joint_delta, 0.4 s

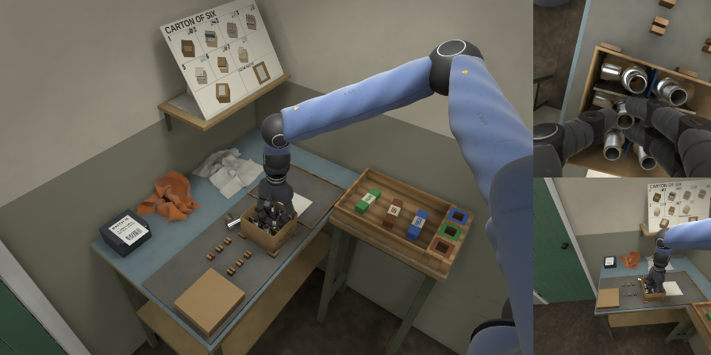R joints 104 42 -123 103 -64 4 119, 761 -301 103, 2 -1 -100, 87 49 1, 7, tips 0 -16 176, 15 12 178, -15 14 178. Torso joints 749. Base. Camera 147 194 988, 60 -45 -67, -60 -80 0

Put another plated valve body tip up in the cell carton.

R499500500499500500499506t500497500i500503500m500503500 B500500500
